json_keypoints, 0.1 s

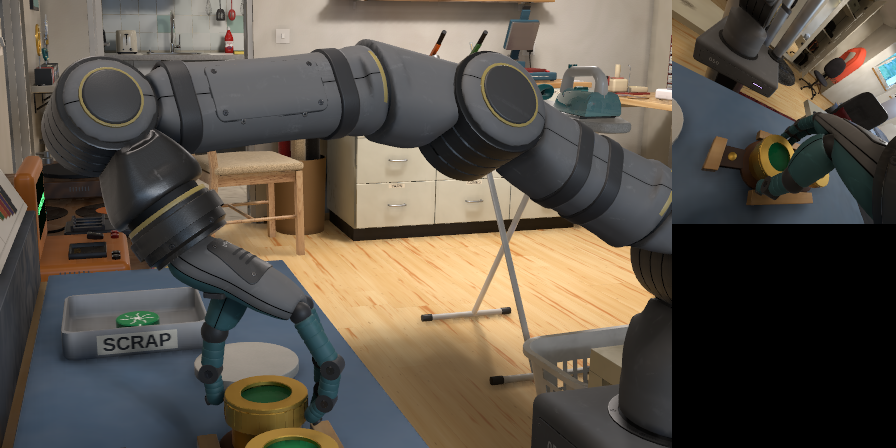R 489 78 61, 0 -1 -100, -87 48 0, 60, tips 13 3 105, 18 76 105, 4 75 106. Camera 585 605 306, -26 -94 -23, -96 26 1
{"arm": {"points": [489.6, 78.8, 181.3, 524.3, 58.6, 61.3, 454.0, 97.5, 61.3], "thumb": [13.2, 2.5, 104.6], "index": [17.6, 75.5, 105.3], "middle": [3.7, 75.5, 105.5]}}

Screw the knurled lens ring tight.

{"arm": {"points": [489.6, 78.9, 181.4, 518.7, 61.9, 61.4, 459.8, 94.5, 61.4], "thumb": [13.2, 12.5, 104.6], "index": [17.7, 70.6, 105.4], "middle": [3.7, 70.6, 105.5]}}
